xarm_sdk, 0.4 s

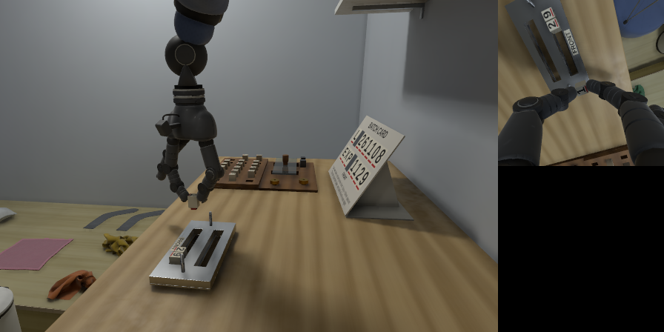R 285 -620 896, 0 0 -100, 38 92 0, 63, tips 0 -18 176, 15 17 178, -15 118 160. Base. Camera -299 -848 1122, 94 18 -27, 19 -98 -1
arm.set_servo_cartesian([285.3, -620.4, 896.2, 180.0, 0.1, 157.4])
arm.set_gripper_position(352)
arm.move_thumb(0.0, -17.9, 176.5)
arm.move_index(15.2, 17.0, 178.2)
arm.move_middle(-15.2, 118.3, 160.3)
base.move(0.0, 0.0, 0.0)

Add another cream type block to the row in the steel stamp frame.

arm.set_servo_cartesian([198.2, -633.4, 892.4, 179.9, 0.1, 156.8])
arm.set_gripper_position(268)
arm.move_thumb(0.0, -13.0, 174.6)
arm.move_index(15.2, 9.4, 176.2)
arm.move_middle(-15.2, 118.5, 160.1)
